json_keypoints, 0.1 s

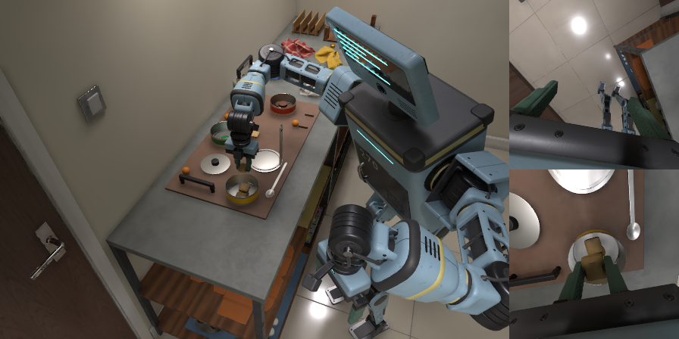R 448 -320 135, 0 0 -100, -71 70 0, 31. L 498 340 359, 0 0 -100, 0 -100 0, 110. Base. Camera 779 627 1077, -27 -67 -69, -91 40 -4
{"right": {"points": [448.8, -319.8, 255.4, 466.6, -338.2, 135.4, 430.0, -302.1, 135.4]}, "left": {"points": [498.0, 340.5, 478.7, 498.1, 275.1, 359.0, 498.1, 405.1, 358.5]}, "base": [0.0, 0.0, 0.000]}

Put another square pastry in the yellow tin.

{"right": {"points": [450.0, -319.4, 218.4, 469.8, -336.1, 98.5, 431.8, -302.9, 98.2]}, "left": {"points": [498.1, 340.6, 478.1, 498.1, 275.1, 358.3, 498.0, 405.1, 357.8]}}
